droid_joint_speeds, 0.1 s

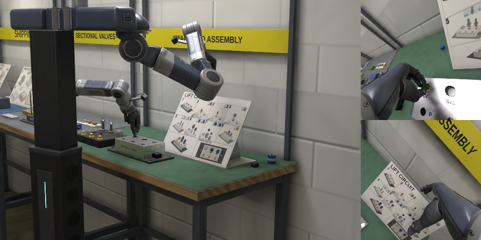R joints 55 66 -56 110 51 -98 32, 496 -257 345, 0 0 -100, 100 0 0, 96, tips 15 -12 123, 24 105 124, 6 106 125, -10 40 66, -21 39 60. L joints 33 46 -103 103 6 -91 94, 435 67 98, 3 -2 -100, -95 -31 -2, 6, tips 15 -36 124, 24 -57 125, 6 -56 125, -10 -43 56, -22 -41 51. Torso joints 775. Base. Camera -1381 -1355 571, 83 53 -18, 54 -84 0

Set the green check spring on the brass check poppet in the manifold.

[0.00, 0.00, 0.00, 0.00, 0.00, 0.00, 0.00, 0.00, 0.000, 0.000, 0.000, 0.000, 0.000, 0.000, 0.000, 0.000, 0.000, 0.000, 0.000, 0.000, 0.000, 0.000, 0.000, 0.01, -0.04, -0.05, -0.10, -0.05, 0.10, 0.02, 1.00, 0.000, 0.000, 0.000, 0.000, 0.000, 0.000, 0.000, 0.000, 0.000, 0.000, 0.000, 0.000, 0.000, 0.000, 0.000, 0.000, 0.000, 0.000, 0.00]
